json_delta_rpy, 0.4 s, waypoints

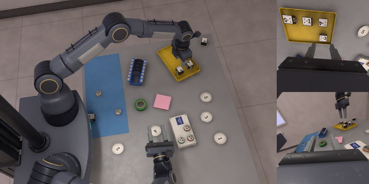R 462 4 144, 0 100 0, 97 0 -25, 48. L 640 348 116, 0 0 -100, 34 -94 0, 44. Base. Camera 407 -465 1326, 0 49 -87, 99 -13 -7

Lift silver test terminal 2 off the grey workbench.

{"right": {"position": {"x": 1.3, "y": -0.5, "z": -0.7}, "rotation": {"roll": 0.0, "pitch": -0.1, "yaw": 0.0}, "grip": 0.44}, "left": {"position": {"x": 1.4, "y": -0.5, "z": -1.2}, "rotation": {"roll": 0.0, "pitch": 0.1, "yaw": 0.0}}, "base": {"forward": -21.4, "left": 5.4, "turn_left": 0.0}}
